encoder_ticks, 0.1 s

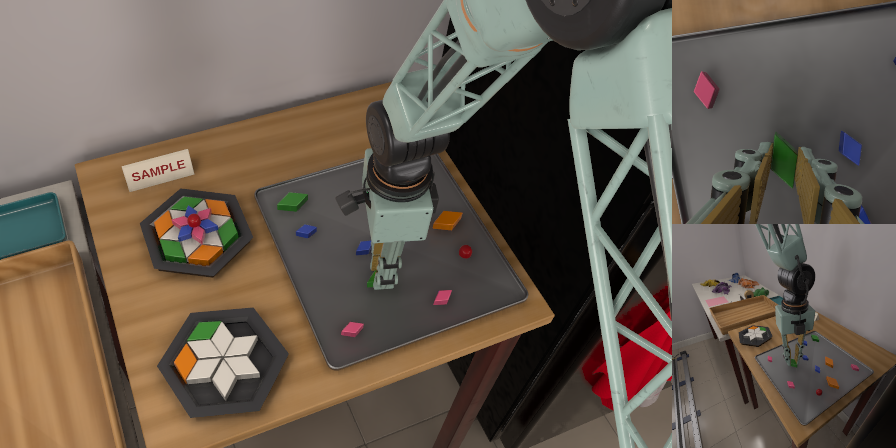R joints 2 40 115 0 25 -76, 719 -25 45, 0 0 -100, 96 -28 0, 26. Torso joints 149. Camera 184 319 1026, 53 -25 -81, -38 -92 4
2072,2498,3359,2047,2336,1188,26,149

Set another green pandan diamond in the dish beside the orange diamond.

2060,2482,3361,2047,2349,1259,24,149
